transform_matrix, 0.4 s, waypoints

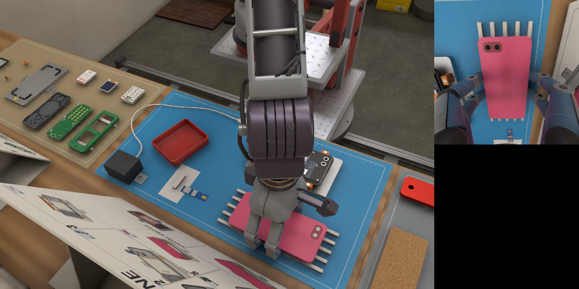R 846 298 820, 0 0 -100, 100 0 0, 71, tips 18 -44 146, 18 42 146, -18 42 146, -18 -44 147. Camera 1123 428 1404, -50 -42 -76, -52 84 -12
matrix: -0.005 1.000 -0.001 0.846 1.000 0.005 -0.004 0.298 -0.004 -0.001 -1.000 0.820; gripper: 0.071; thumb: 0.018 -0.044 0.146; index: 0.018 0.042 0.146; middle: -0.018 0.042 0.146; ring: -0.018 -0.044 0.147

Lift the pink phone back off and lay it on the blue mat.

matrix: -0.005 1.000 -0.002 0.846 1.000 0.005 -0.004 0.298 -0.004 -0.002 -1.000 0.820; gripper: 0.075; thumb: 0.018 -0.047 0.146; index: 0.018 0.045 0.146; middle: -0.018 0.045 0.146; ring: -0.018 -0.045 0.147
